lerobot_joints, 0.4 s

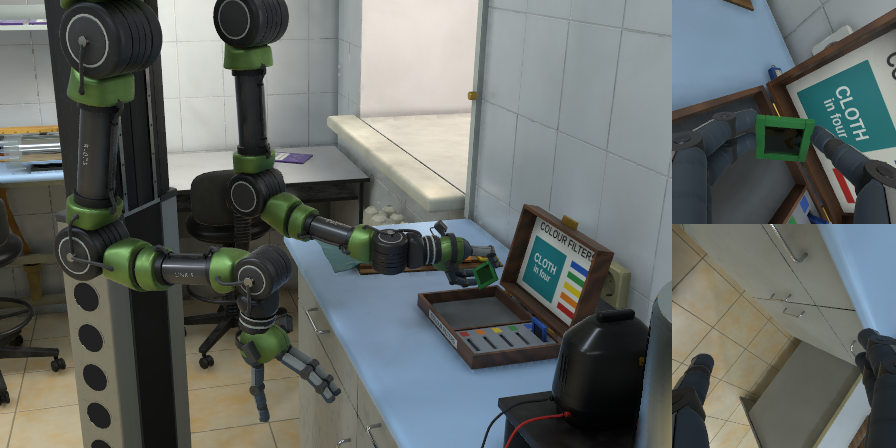R joints 0 -18 117 0 -107 0, 400 -220 41, 52 0 -85, 85 0 52, 126, tips 0 -75 146, 12 74 147, -12 74 147. L joints -7 -5 89 -99 -39 -113, 576 333 101, 47 71 -52, 76 -3 65, 45, tips 0 31 145, 12 -31 146, -12 -31 146. Torso joints 781. Base. Camera 914 -1230 759, -38 86 -33, 91 40 1
{"right_j1.pos": 0.0, "right_j2.pos": -18.3, "right_j3.pos": 116.8, "right_j4.pos": 0.1, "right_j5.pos": -106.9, "right_j6.pos": 0.0, "right_grip.pos": 100, "right_thumb_x.pos": 0.0, "right_thumb_y.pos": -74.9, "right_thumb_z.pos": 145.6, "right_index_x.pos": 11.5, "right_index_y.pos": 73.7, "right_index_z.pos": 146.7, "right_middle_x.pos": -11.5, "right_middle_y.pos": 73.7, "right_middle_z.pos": 146.7, "left_j1.pos": -7.3, "left_j2.pos": -5.5, "left_j3.pos": 89.5, "left_j4.pos": -98.8, "left_j5.pos": -39.3, "left_j6.pos": -113.0, "left_grip.pos": 36, "left_thumb_x.pos": 0.0, "left_thumb_y.pos": 31.4, "left_thumb_z.pos": 145.3, "left_index_x.pos": 11.5, "left_index_y.pos": -31.0, "left_index_z.pos": 146.4, "left_middle_x.pos": -11.5, "left_middle_y.pos": -31.0, "left_middle_z.pos": 146.4, "t1.pos": 781.5, "forward.pos": 0.0, "left.pos": 0.0, "turn_left.pos": 0.0}

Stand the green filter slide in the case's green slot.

{"right_j1.pos": 0.0, "right_j2.pos": -18.3, "right_j3.pos": 116.9, "right_j4.pos": 0.1, "right_j5.pos": -106.9, "right_j6.pos": -0.1, "right_grip.pos": 100, "right_thumb_x.pos": 0.0, "right_thumb_y.pos": -74.8, "right_thumb_z.pos": 145.6, "right_index_x.pos": 11.5, "right_index_y.pos": 73.6, "right_index_z.pos": 146.8, "right_middle_x.pos": -11.5, "right_middle_y.pos": 73.6, "right_middle_z.pos": 146.8, "left_j1.pos": -12.5, "left_j2.pos": 3.7, "left_j3.pos": 72.2, "left_j4.pos": -118.7, "left_j5.pos": -24.9, "left_j6.pos": -124.2, "left_grip.pos": 24, "left_thumb_x.pos": 0.0, "left_thumb_y.pos": 21.7, "left_thumb_z.pos": 143.4, "left_index_x.pos": 11.5, "left_index_y.pos": -23.3, "left_index_z.pos": 144.7, "left_middle_x.pos": -11.5, "left_middle_y.pos": -22.4, "left_middle_z.pos": 144.6, "t1.pos": 781.5, "forward.pos": 0.0, "left.pos": -0.2, "turn_left.pos": 0.0}
